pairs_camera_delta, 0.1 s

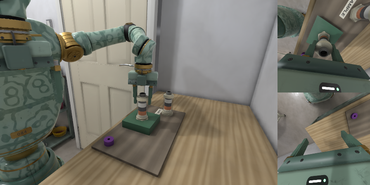R -224 25 282, -2 95 32, 64 -24 73, 110. L 16 34 584, -2 95 32, 98 7 -16, 47. Base. Camera 339, 2 -95 -32

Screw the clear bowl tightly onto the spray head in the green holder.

R: position x=+0 y=+0 z=+0 | L: position x=+0 y=+1 z=+0 rotation rx=-0.4 ry=+27.3 rz=+9.8 grip=-9 | base forward=+0 left=+0 turn_left=+0.0
